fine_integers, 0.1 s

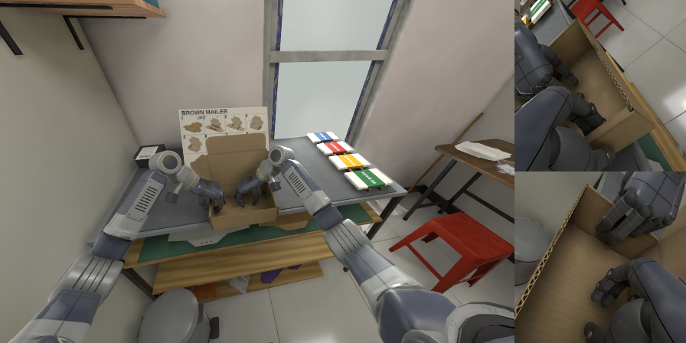R 571 -27 843, 1 0 -100, 8 100 0, 25, tips 16 28 123, 23 68 125, 6 69 125, -10 41 65, -22 39 59. L 533 103 863, 2 6 -100, -7 100 6, 4, tips 16 -34 124, 22 -53 123, 5 -53 122, -10 -44 56, -22 -42 51. Base. Camera 113 -11 1355, 78 -9 -61, -11 -99 0
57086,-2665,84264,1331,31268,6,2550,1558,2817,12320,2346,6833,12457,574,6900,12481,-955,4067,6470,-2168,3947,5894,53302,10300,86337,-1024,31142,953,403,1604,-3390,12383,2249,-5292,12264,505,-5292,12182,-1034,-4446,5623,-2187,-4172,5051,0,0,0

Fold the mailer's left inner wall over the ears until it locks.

57039,-2890,83188,1281,31378,-304,2935,1470,2571,12391,2410,6950,12531,580,6954,12531,-955,4067,6475,-2153,3948,5906,53238,10561,84324,-1337,31409,634,0,1786,-6394,11055,2147,-4823,12009,494,-4775,11909,-1021,-4353,5630,-2150,-4175,5057,-12,18,1
